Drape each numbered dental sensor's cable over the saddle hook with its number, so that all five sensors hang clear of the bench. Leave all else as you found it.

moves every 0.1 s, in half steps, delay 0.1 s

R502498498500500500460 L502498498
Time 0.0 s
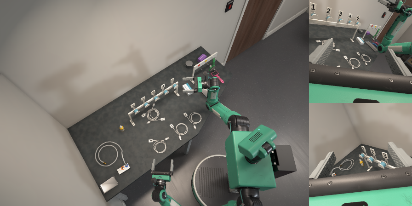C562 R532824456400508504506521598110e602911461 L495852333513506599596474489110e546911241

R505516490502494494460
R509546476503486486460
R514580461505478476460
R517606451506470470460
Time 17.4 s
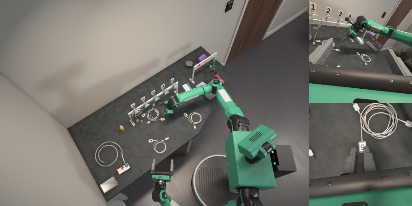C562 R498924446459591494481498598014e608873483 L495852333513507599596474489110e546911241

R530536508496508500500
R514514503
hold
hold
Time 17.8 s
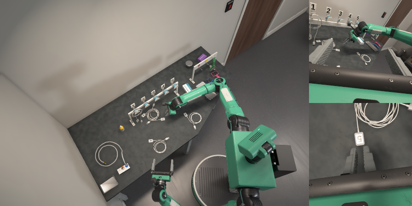C562 R502929447458591493484500599014e612872484 L495852333513507599596474489110e546911241

R492512494500500500531
R482530493
R473546489500502500500
R467552490
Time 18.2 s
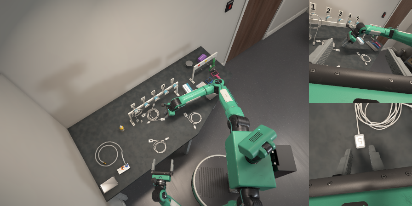C562 R498935446459591493485500599045e608877482 L495852333513507599596474489110e546911241

R471552489
R478544493502502502500
R486534495
R494526496
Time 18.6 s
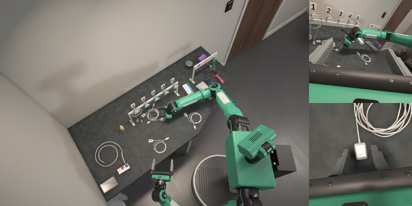C562 R493945445458591494486500599045e604885478 L495852333513507599596474489110e546911241

R500518498500500500500
R502512498
R502506498
hold
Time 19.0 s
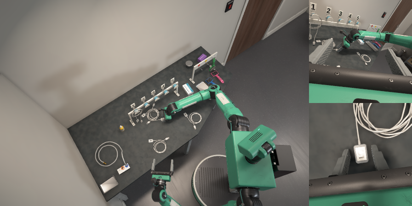C562 R492948445458591494486500599045e604887477 L495852333513507599596474489110e546911241

hold
hold
R502496498500500500496
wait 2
R502498500500500500496
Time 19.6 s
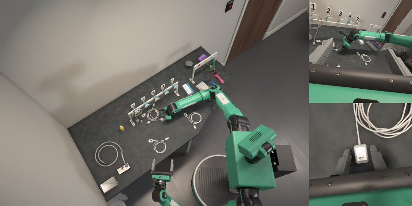C562 R493948445458591494486500599041e604887477 L495852333513507599596474489110e546911241

hold
R502498498500500500496
hold
R502496498500500500496
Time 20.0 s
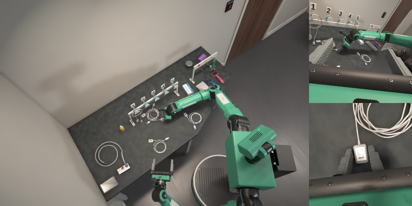C562 R493948445458591494486500599033e603887477 L495852333513507599596474489110e546911241

hold
R500496498500500500496
R500498498
R502498498
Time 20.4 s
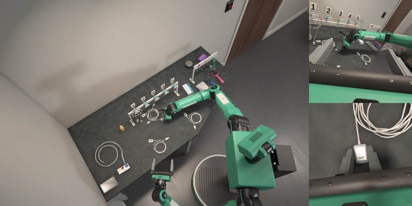C562 R492948445458591494486500599027e603887477 L495852333513507599596474489110e546911241

R502488498
R502468498502500502496
R502444498
R502422496500502502500
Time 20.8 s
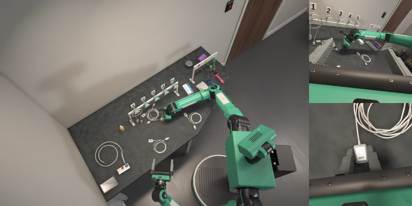C562 R492944445458591495486500599027e604885478 L495852333513507599596474489110e546911241

R500404494498506506500
R500394492498508508500
R499388490499508510500
R497384490499508512500
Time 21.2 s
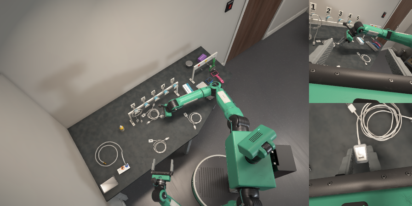C562 R492925444454589496490500600027e604878481 L495852333513507599596474489110e546911241

R497384488499510512500
R499382488499510512500
R499384490501510510500
R499384490501510510500
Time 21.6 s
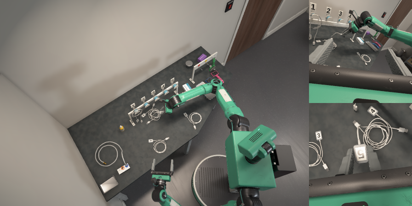C562 R492900442446584499497500600027e603872483 L495852333513507599596474489110e546911241

R499384490501510512500
R499384490501508512500
R502384492501508512500
R506384494501508510500
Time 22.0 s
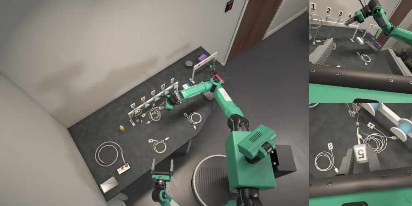C562 R491879441440580503504500600027e599869483 L495852333513507599596474489110e546911241

R508384496501510510500
R508384496501508512500
R508384496501508512500
R510384495501508510500
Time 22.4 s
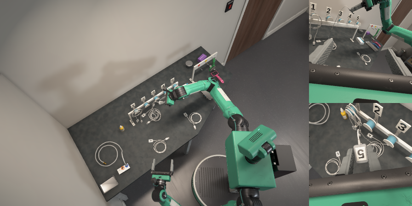C562 R492856440434575507510500600027e592865481 L495852333513507599596474489110e546911241

R510384497501508510500
R510386495503508510500
R510394495503508510500e459446488
R508408496503508510500e474442493
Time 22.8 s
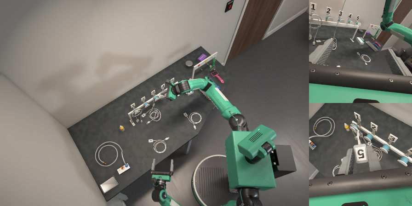C562 R494829440429570512516500599027e579855478 L495852333513507599596474489110e546911241

R508436498e492458500
R504468498
hold
R502500498
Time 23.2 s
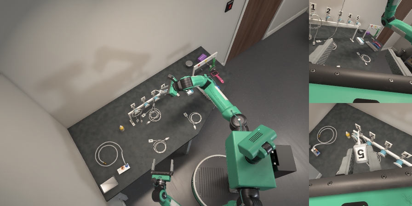C562 R495818440427567514519500598027e578849478 L495852333513507599596474489110e546911241

hold
hold
hold
hold
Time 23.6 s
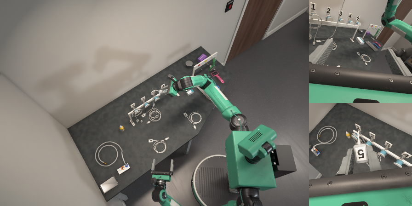C562 R495818440427567514519500598027e578849478 L495852333513507599596474489110e546911241

hold
hold
hold
hold
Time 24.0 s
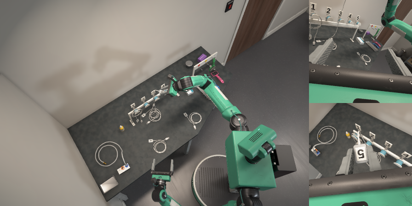C562 R495818440427567514519500598027e578849478 L495852333513507599596474489110e546911241

hold
hold
hold
hold
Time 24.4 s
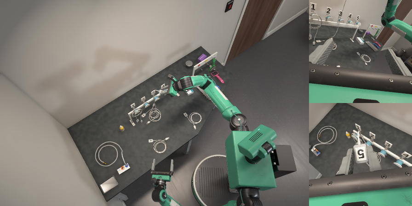C562 R495818440427567514519500598027e578849478 L495852333513507599596474489110e546911241

hold
hold
hold
hold
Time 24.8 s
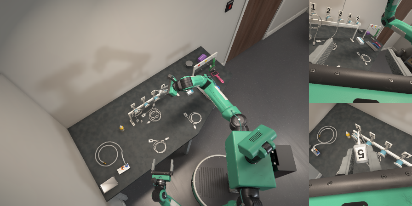C562 R495818440427567514519500598027e578849478 L495852333513507599596474489110e546911241

hold
hold
R502494498500502502500
R506470498500502506500e496484498
R508442496503502510500e496464500
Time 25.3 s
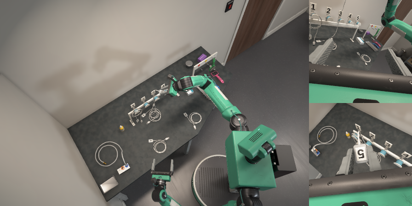C562 R494818440427567515520500598027e578848478 L495852333513507599596474489110e546911241

R514412495503504514500e490452495
R514396495505504518500e490442493
R514388493505504518500e487440491
R516386495505506520500e481444485
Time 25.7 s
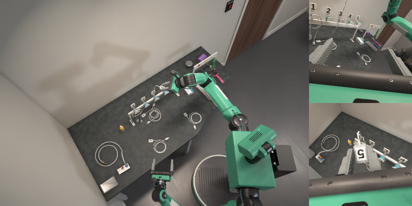C562 R496800440421558518522499598027e576836477 L495852333513507599596474489110e546911241

R516388495505506520500e487440485
R516388495505506520500e489438483
R516386497505506520500
R516386495505504518500
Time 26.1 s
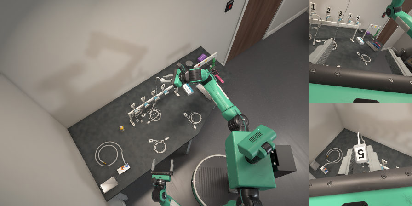C562 R499776439415547523526500596027e573824473 L495852333513507599596474489110e546911241

R516386495505506518500
R516386495507506520500
R518386493507506520500
R518388495507506520500
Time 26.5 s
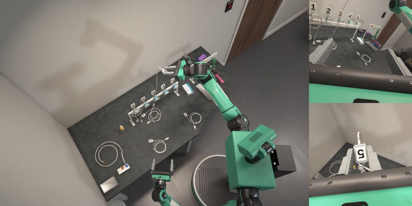C562 R502753439411535528530500596027e570811466 L495852333513507599596474489110e546911241

R518388495507506520500
R516390495507504518500
R516404495505504516500
R514424495505504514500
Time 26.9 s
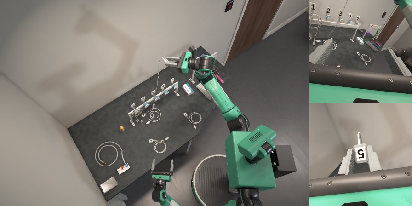C562 R504730438408522532533500594027e569799459 L495852333513507599596474489110e546911241

R508458496
R504484498
hold
hold
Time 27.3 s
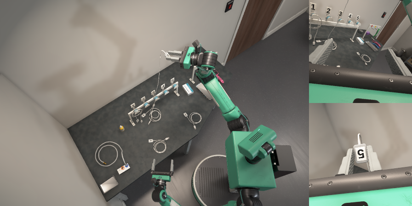C562 R506723438408518534534500594027e569796458 L495852333513506599596474489110e546911241

hold
hold
R506498496
hold
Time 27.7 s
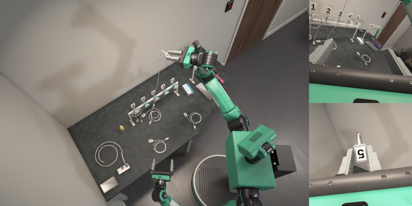C562 R505723438408518534534500594027e569796458 L495852333513507599596474489110e546911241

R504498496
hold
hold
hold
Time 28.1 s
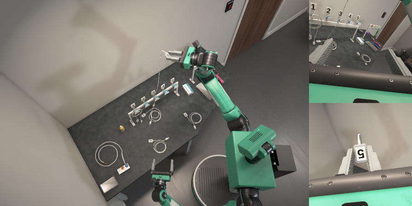C562 R506723438408518534534500594027e569796458 L495852333513507599596474489110e546911241

hold
hold
hold
hold
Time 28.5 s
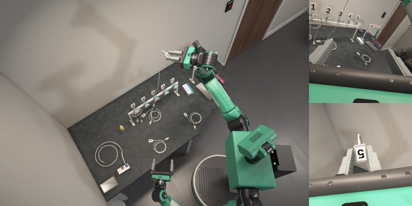C562 R506723438408518534534500594027e569796458 L495852333513507599596474489110e546911241

hold
hold
hold
hold
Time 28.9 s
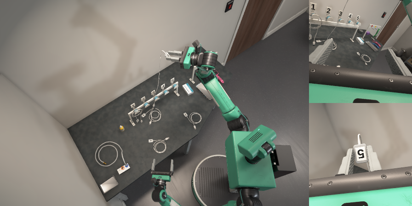C562 R506723438408518534534500594027e569796458 L495852333513507599596474489110e546911241

R504494496
R504482496502500504500
R502466496502502508500
R502450496505502510500
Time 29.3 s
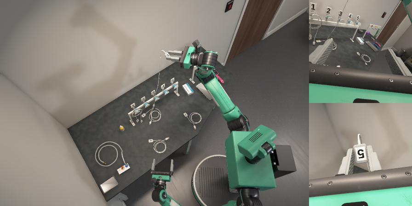C562 R506721438407516534534500594027e569795457 L495852333513507599596474489110e546911241

R500440496505500512500
R500438496505500512500
R502436496505502512500
R502436496505502514500
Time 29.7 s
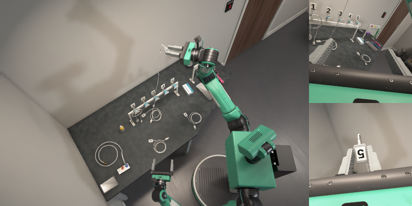C562 R505709438407508535535500594027e569789452 L495852333513507599596474489110e546911241

R502436494505502514500
R500436496507502512500
R500436496507500512500
R502436496505500514500
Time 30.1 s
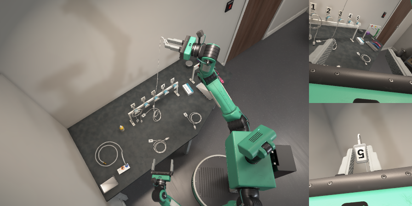C562 R504696437407500536536499593027e570782446 L495852333513506599596474489110e546911241

R502436496505502514500
R502436496505502514500
R502436496505502512500
R502436494505502512500e512466469
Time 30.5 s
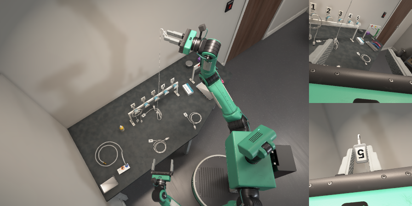C562 R503685437407491537537500593027e571777441 L495852333513506599596474489110e546911241

R502436494507502514500e519466473
R504436498507500514500
R504438498505500512500
R502446496503500510500
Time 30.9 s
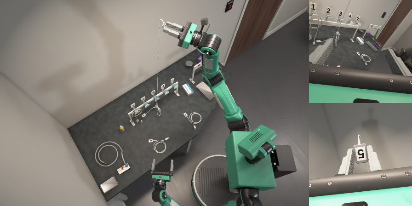C562 R503670437409481536537499593027e575768432 L495852333513507599596474489110e546911241

R502458494505502510500
R504476496
hold
hold
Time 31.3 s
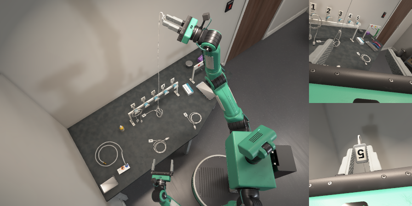C562 R502663436410476537538500592027e576765428 L495852332513506599596474489110e546911241

R504498500
hold
hold
hold
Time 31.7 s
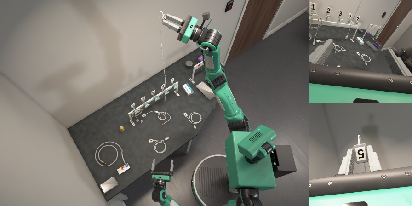C562 R503663437410476537538500592027e576765428 L495852333513507599596474489110e546911241

hold
hold
hold
hold
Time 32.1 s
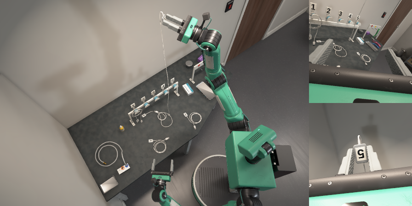C562 R503663436410476537538500592027e576765428 L495852333513507599596474489110e546911241

hold
hold
hold
hold
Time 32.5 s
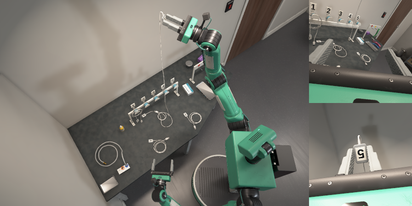C562 R503663436410476537538500592027e576765428 L495852333513507599596474489110e546911241

hold
hold
hold
hold
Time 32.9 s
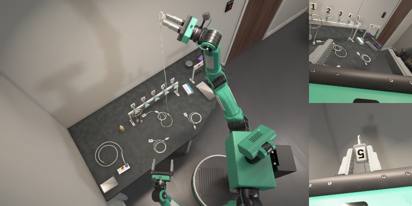C562 R503663436410476537538500592027e576765428 L495852333513507599596474489110e546911241

hold
hold
hold
hold
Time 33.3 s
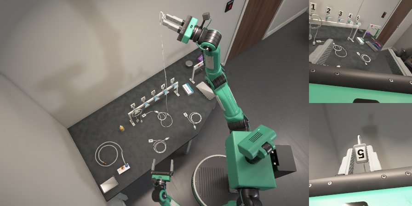C562 R503663436410476537538500592027e576765428 L495852333513507599596474489110e546911241

hold
hold
hold
hold
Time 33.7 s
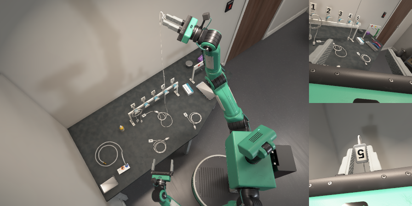C562 R503663436410476537538500592027e576765428 L495852333513507599596474489110e546911241

hold
hold
hold
hold
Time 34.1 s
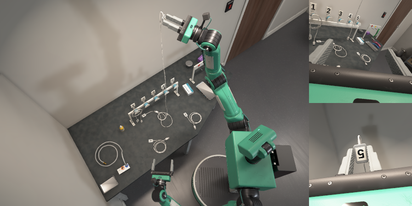C562 R503663436410476537538500592027e576765428 L495852333513507599596474489110e546911241

hold
hold
hold
hold
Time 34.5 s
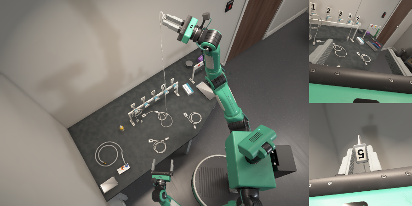C562 R503663436410476537538500592027e576765428 L495852333513507599596474489110e546911241

hold
hold
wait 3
R510504503
R516510509500502500500
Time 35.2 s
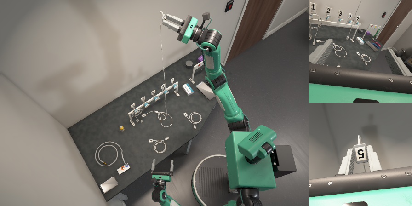C562 R503663436410476537538500592027e576765428 L495852333513506599596474489110e546911241

R521516519498502498500
R523520523498502498500
R527522525500504498500
R529524525500504498500
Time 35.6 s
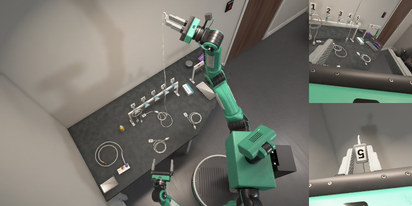C562 R507668441411477539540500592027e576769436 L495852333513507599596474489110e546911241

R529524525498504498500
R529524525498504498500
R529524525500504498500
R531524526500504498500
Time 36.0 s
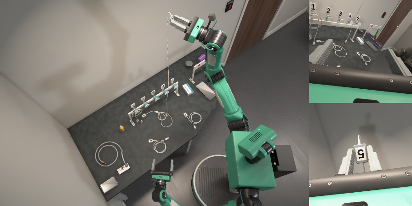C562 R513673447412478542543500590027e578774444 L495852333513507599596474489110e546911241

R531524526498504498500
R531524524498504496500
R529524523500504496500
R529524525500504498500
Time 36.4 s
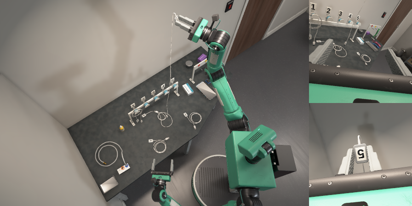C562 R519679453413481545546500589027e580778450 L495852333513507599596474489110e546911241

R529526525498504498500
R529524525498504498500
R529524525500504498500
R529524525500504498500
